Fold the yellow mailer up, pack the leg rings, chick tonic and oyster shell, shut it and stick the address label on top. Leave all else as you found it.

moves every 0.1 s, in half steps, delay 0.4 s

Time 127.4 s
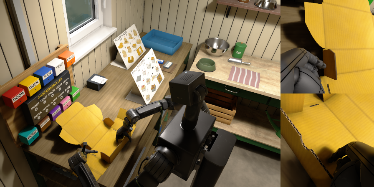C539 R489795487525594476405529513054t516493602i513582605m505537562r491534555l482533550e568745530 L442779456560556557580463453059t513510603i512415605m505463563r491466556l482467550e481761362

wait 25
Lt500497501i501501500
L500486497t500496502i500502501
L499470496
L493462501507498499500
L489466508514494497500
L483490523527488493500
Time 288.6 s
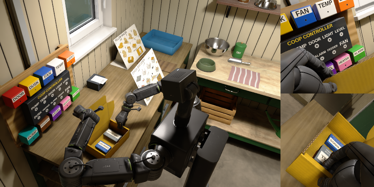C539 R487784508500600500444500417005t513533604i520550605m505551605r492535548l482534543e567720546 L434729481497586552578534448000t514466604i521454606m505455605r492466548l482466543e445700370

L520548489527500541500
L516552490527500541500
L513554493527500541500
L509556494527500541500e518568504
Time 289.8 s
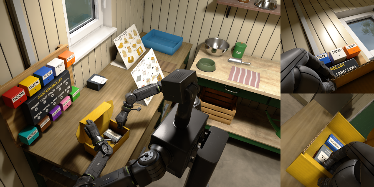C539 R487784508500600500444500417005t513533604i520550605m505551605r491536547l482535543e567720546 L441744476453532582530593480000t514465604i520454607m506452606r491464547l482465542e452732364

L484466510475500463500e480440506
L484468510475500463500e482438510
L487472510478500469500e484444510
L490478507483500474500t502487494i498509497m499507497
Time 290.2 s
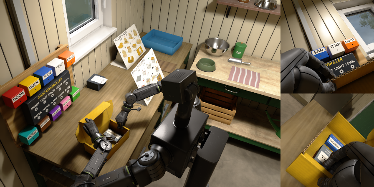C539 R487784508500600500444500417005t513533604i520550605m505551605r491536547l482535543e567720546 L440741477458545579542587472000t514465604i520453607m506452605r491464547l482465542e451728363

L494484506489500483500
hold
L500496500
Ri498492497
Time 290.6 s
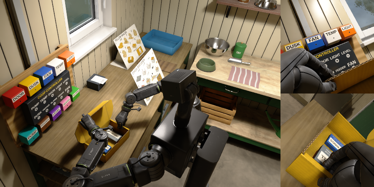C539 R487784508500600500444500417005t513532604i520550605m505551605r491536547l482535543e567720546 L437736478470564571558571461000t514464604i520453607m506453605r491464547l482465542e448718364

hold
hold
hold
hold
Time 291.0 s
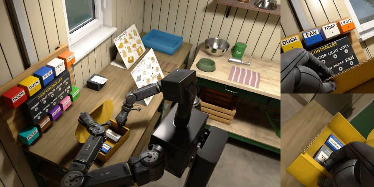C539 R487784508500600500444500417005t513532604i520550605m505551605r491536547l482535543e567720546 L436734479475569568563565458000t514464603i521453607m505453605r491464547l482465542e447714365

L501502499
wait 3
Rt501509497i499494498m500497499 Lt502491496i499507498m500505498
Rt500503499i500498499m500499499 Lt500497499i500502499m500502499
Rt500499500i500501500m500501500 Lt500501500i500499500m500499500
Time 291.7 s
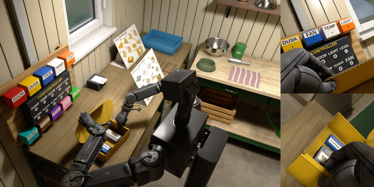C539 R487784508500600500444500417005t513532604i519550605m505551605r491536547l482535543e567720546 L436734479475569568563565458000t515464603i521453607m505453605r491464547l482465542e447714365

Rt500499500i500501500m500501500 Lt500501500
Rt500498500i500502500m500502500 Lt500502500i499498500m500498500
Rt500498500i500502500m500503500 Lt500502500i499498500m500498500
Rt500493500i500506500m500506500r500500501l500499501 Lt499506500i500493499m500494499r500501501l500500501
Rt500487500i500511500m500511500r500498503l500500502 Lt499510500i499489499m500491499r500502503l500501503
Rt500483500i500515500m500515500r500499505l500499503 Lt499509501i499493499m500493500r500501505l500502505
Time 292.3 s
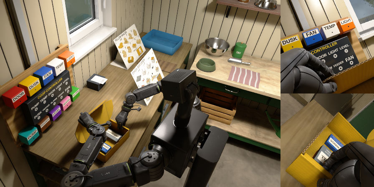C539 R487784508500600500444500417009t513530605i519552605m505552605r491536547l482535543e567720546 L436735479475569568563565458002t515466604i521452607m505451606r491464547l482465542e447714365

Rt500485500i500513500m500513500r500499503l501498505 Lt499507501i499497499m500498500l500501504
Ri500507500m500507500 Lr500500502l500500502
Rr500500502l500500502 Li500501500m500501500r500500503l501500501
Rl500500502 Ll501500501
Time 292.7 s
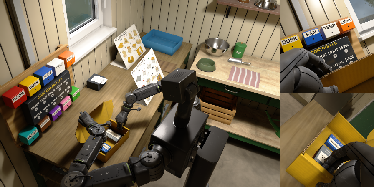C539 R487784508500600500444500417026t513521605i520560605m505560605r491534549l481535544e567720546 L436735479475569568563565458017t514473604i520443606m505444605r492466549l482466544e447714365

hold
R501496499r500500502 Lr500500502l500500501
R501484499 L500496492l500500501
R501468499 L496492482l500500501
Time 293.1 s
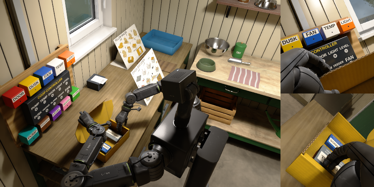C539 R487784508500600500444500417048t513510605i520569605m505570605r491534552l482533548e567720546 L436735479475569568563565458022t513478605i519443605m505443605r492466553l482467547e447714365

R503452500497504500500r500500501 L492488466l500500501
R501444501496510499500 L483486452500500497500
R503456503489522497500 L468486433500498486500
R500474506484532496500 L451492419502496473500
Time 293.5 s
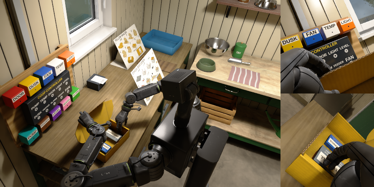C539 R487783508500600500444500417048t513509605i520569605m505570605r491534554l482533550e567720546 L436734479475569568563565458022t513478605i520443606m505443605r492466555l482467549e447714365

R501492507480540494500 L447504423497500463500
R501498510479542496500 L451518436490506459500
R501498510479544496500 L459526453488510459500e514460466
R503498511477544494500 L465528462488510459500
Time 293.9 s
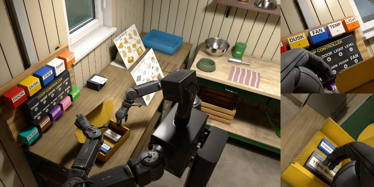C539 R487775509501600496438497422048t513509605i520569605m505570605r491534555l482533550e569717547 L432733470477570567566562458022t513478605i520443606m505443605r492466555l482467549e449712357

R503500511477544494500 L471526470492504460500
R503500511477542494500 L478524474496498459500
R503500509479542496500 L486522483500490460500
R503498509479544496500 L492522489506482460500
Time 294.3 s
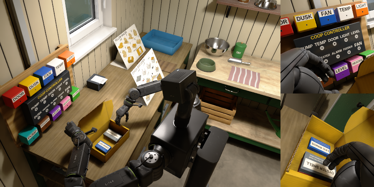C539 R487775510501599484421491440048t513509605i520569605m505570605r491534555l482533550e573717547 L425736460496577564577543453022t513478605i520443606m505443605r492466555l482467549e454707346

R503498509479544496500 L497520494509476463500
R504498510479544496500 L501520496510474462500
R504500510477544494500e518492502 L503518497512472463500
R504500510479544493500e516490502 L503518497512472463500
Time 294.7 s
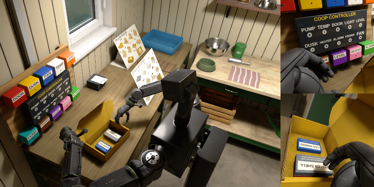C539 R487775511499596471408488463048t513509605i520569605m505570605r491534555l482533550e578718547 L421740456514576563586523454022t513478605i520443606m505443605r492466555l482467549e454703345

R503500509479542493500e516492502 L501518499512472463500
R503498509479542496500e517494500 L501518499512472463500
R504500507479544496500 L503518497512472463500
R504498507479544496500 L504518499512472466500
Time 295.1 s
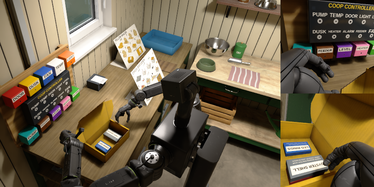C539 R487774513493591460401488490048t513509605i520569605m505570605r491534555l482533550e582717547 L421744455520568570595505469022t513478605i520443606m505443605r492466555l482467549e454705345

R506500509477544494500 L504516499510476470500
R504498507477544494500 L504512499509482477500
R504500507477544494500 L501508499504490484500
R504500507477544494500 L501502499
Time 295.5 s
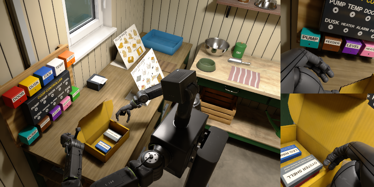C539 R487774514485586452402492516048t513509605i520569605m505570605r491534555l482533550e585715547 L421747455521559578598485484022t513478605i520443606m505443605r492466555l482467549e454707345

R504500507479544496500 Le497492503
R503504503480542494500
R494512491484532496500
R487522482489522497500
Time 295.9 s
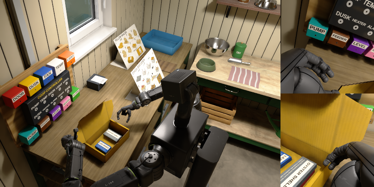C539 R487774515474580446409499541048t513509605i520569605m505570605r491534555l482533550e589717547 L421749456521553583596473493022t513478605i520443606m505443605r492466555l482467549e454709346

R485532476
R487536479497506500500
R493532484
R497522491
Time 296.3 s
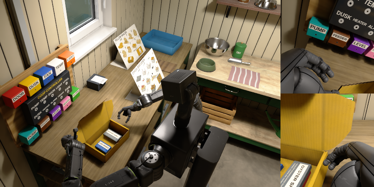C539 R486775515465575444420507560048t513509605i520569605m505570605r491534555l482533550e591721545 L421748456521553583596472493022t513478605i520443606m505443605r492466555l482467549e454708346

R501516496
Rt498500500
hold
Rt496499500
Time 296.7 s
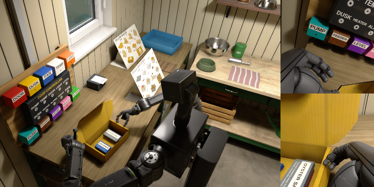C539 R484780512462574444423508563048t514509605i520569605m505570605r491534555l482533550e588727544 L421748456521553582596472493022t513478605i520443606m505443605r492466555l482467549e454708346

hold
Rt495500500i497500500
hold
Rt494500500
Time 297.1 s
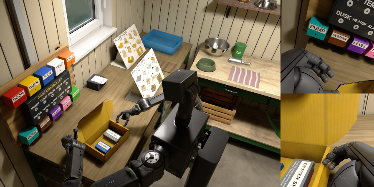C539 R484780512462574444422508563048t515509604i522570605m505570605r491534555l482533550e588727544 L422748456521553582596473493022t513478605i520443606m505443605r492466555l482467549e454708346

Rt494500500i496500501 L497498500
Rt493500500
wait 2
Rt493500500
Ri497501500 Le503516497
Rt493500499 Le506532497
Le509544494
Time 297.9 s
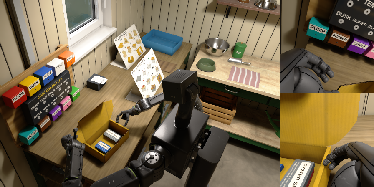C539 R484780512462574444422507563048t514509605i520569606m505570605r491534555l482533550e588727544 L421748456521553582596473493022t513478605i520443606m505443605r492466555l482467549e454708346

Rt492500499 Le510548496
Le510548499
Ri497501500 Le511550500
Rt492501500 Le513552502
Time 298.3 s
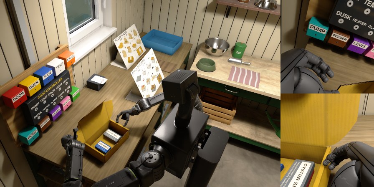C539 R484780512462574444422507563048t514509605i520569606m505570605r491534555l482533550e588727544 L421748456521553582596472493022t513478605i520443606m505443605r492466555l482467549e454710346

Ri497502500
hold
Rt492501499
hold
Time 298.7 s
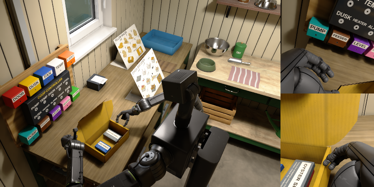C539 R484780512461574444423507563049t513509604i520569605m505570605r491534555l482533550e588727544 L421748456521553582596472493022t513478605i520443606m505443605r492466555l482467549e456718346

hold
L504508513501500504500
Rt491501500i498501500 L508516526501500507500
L511524537
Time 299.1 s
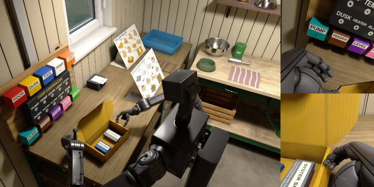C539 R484780512462574444422507563048t513509605i520570605m505570605r491534555l482533550e588727544 L421748455521553582596473493022t513478605i520443606m505443605r492466555l482467549e457722346

L510524541
Rt491501499 L508522537500500503500
L507516527
L504510516
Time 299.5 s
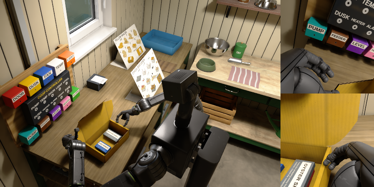C539 R484780512462574444423507563048t513509604i519570605m505570605r491534555l482533550e588727544 L422750458520553583597475493022t513478605i520443606m505443605r492466555l482467549e457724347

L501504507500500500500
hold
hold
Ri499501500
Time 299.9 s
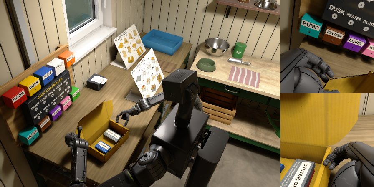C539 R484780512462574444422508563048t513509604i520569605m505570605r491534555l482533550e588727544 L423753464519553583597476493022t513478605i520443606m505443605r492466555l482467549e456728352

Rt490501499
Lt500495500i500506500m500505500
hold
Lt500495500i500507500m500505500
Lt500495500i500507500m500505500
Lt499495500i500507500m500505500
Lt499495500i500507499m500505500
